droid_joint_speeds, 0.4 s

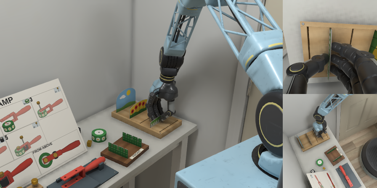R joints 17 56 -3 91 14 28 -45, 778 -233 55, 12 3 -99, 96 24 12, 0, tips 0 -12 177, 30 10 179, 0 10 179, -30 10 178. Torso joints 609. Camera -268 657 812, 72 -54 -43, -59 -81 3

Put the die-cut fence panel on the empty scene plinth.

[-0.01, -0.12, -0.02, 0.03, -0.02, 0.09, 0.02, 1.00, 0.000, 0.037, -0.024, 0.000, -0.019, -0.011, 0.000, -0.019, -0.011, 0.000, -0.018, -0.011, 0.000]
